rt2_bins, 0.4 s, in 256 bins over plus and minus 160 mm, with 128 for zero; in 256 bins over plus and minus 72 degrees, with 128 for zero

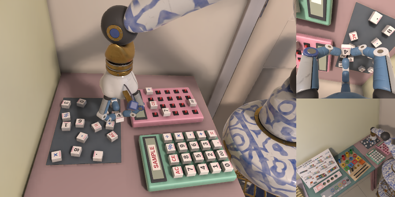R 547 -30 66, 0 0 -100, 98 -22 0, 22, tips 0 -20 133, 17 11 133, -14 9 131. Base. Camera 561 385 505, -16 -73 -67, -99 11 11

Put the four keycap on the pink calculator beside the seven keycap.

0 63 113 128 128 128 195 223 128 128 128 128 128 128 128 128 128 128 128 128
